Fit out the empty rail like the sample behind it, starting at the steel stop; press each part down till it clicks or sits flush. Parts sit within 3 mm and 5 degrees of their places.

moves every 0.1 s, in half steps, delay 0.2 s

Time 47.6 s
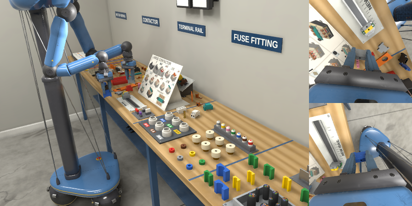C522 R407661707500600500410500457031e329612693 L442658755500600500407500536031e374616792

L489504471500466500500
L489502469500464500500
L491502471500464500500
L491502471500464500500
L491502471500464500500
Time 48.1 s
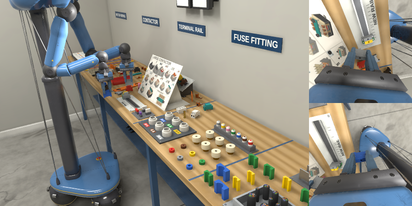C522 R407661707500600500410500457031e329612693 L439659746500600500400500498031e374615789

L491502471498466500500
L491506471498466500500
L491522473500468500500
L492540477500472500500
L493548485500484500500
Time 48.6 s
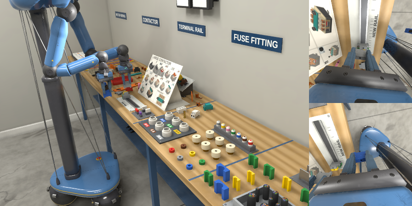C522 R407661707500600500410500457031e329612693 L437662737500600500406500465031e374615786

L498544496500494500500
L500526502
L500508502
hold
hold
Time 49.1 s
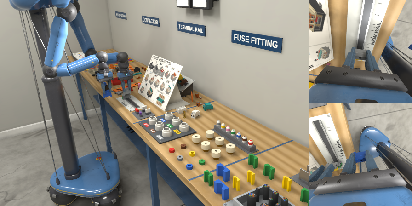C522 R407661707500600500410500457031e329612693 L436671736500600500409500458031e374615786

hold
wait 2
L500514504
L497530508502500502500
L497534508
L500530504
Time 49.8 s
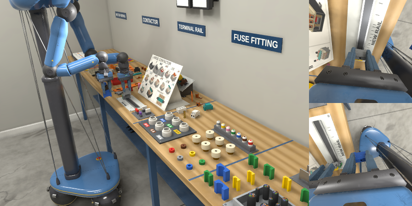C522 R407661707500600500410500457031e329612693 L436674737499600501409500458031e374615786

L498524502
L498518500
L500516500
L500518500
L500526500
